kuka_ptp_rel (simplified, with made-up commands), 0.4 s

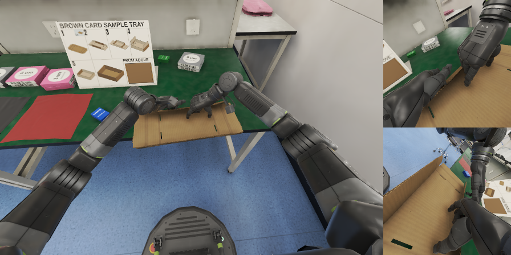R joints 65 28 -54 77 83 -72 -58, 568 -90 16, 13 1 -99, 0 100 1, 61, tips 15 -6 124, 15 96 125, 6 44 71, -10 41 63, -21 40 57. L joints 54 20 -46 94 37 -71 36, 573 24 29, -5 -25 -97, -96 29 -3, 0, tips 64 -96 80, 23 -80 104, 5 -87 111, -13 -79 106, -32 -68 91. Torso joints 187. Base. Head -6 46. Camera 147 -8 529, 57 -7 -82, -10 -99 2

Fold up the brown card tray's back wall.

R: GRIP(60.7)
R: SET_thumb({thumb_x 0.1, thumb_y -1.3, thumb_z 0.0})
R: SET_index({index_x -0.4, index_y 1.0, index_z -0.3})
R: SET_ring({ring_x 0.1, ring_y -0.7, ring_z 2.1})
L: PTP_REL {A1 0.40, A2 -0.21, A3 0.07, A4 -0.65, A5 0.24, A6 0.07, A7 -0.32}
L: SET_index({index_x -0.2, index_y -1.1, index_z 0.2})
L: SET_middle({middle_x -0.6, middle_y 2.1, middle_z 0.3})
L: SET_ring({ring_x 0.6, ring_y 1.0, ring_z -0.1})
